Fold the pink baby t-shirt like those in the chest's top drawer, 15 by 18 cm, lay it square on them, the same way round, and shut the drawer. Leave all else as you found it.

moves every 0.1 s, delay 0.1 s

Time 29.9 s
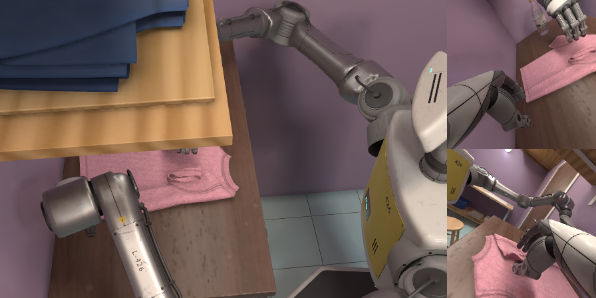C550 R484727445507591458494458409034t514525634i525576635m506576635r489577632e546714539 L435720389498600500538500408038t514477634i525422636m506422635r489422632e499698304

R505485511505506498500
R504485511505506498500
R504486510505506498500
R504490506
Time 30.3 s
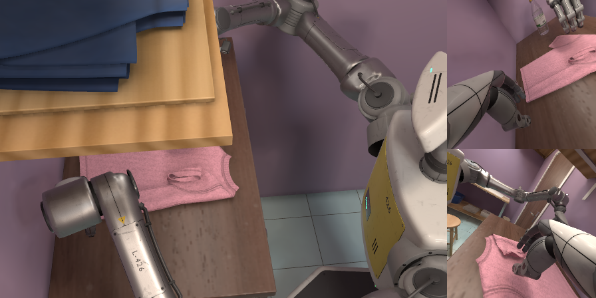C550 R485721451506593465484466407034t514525634i525576635m506576635r489577632e550706542 L435720389498600500538500408038t514477634i525422636m506422635r489422632e499698304

hold
R501499499
hold
hold
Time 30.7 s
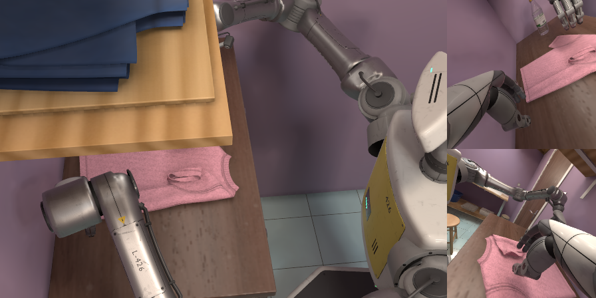C550 R486720452506594466482468407034t514525634i525576635m506576635r489577632e552704542 L435720389498600500538500408038t514477634i525422636m506422635r489422632e499698304

hold
hold
R501499498
hold
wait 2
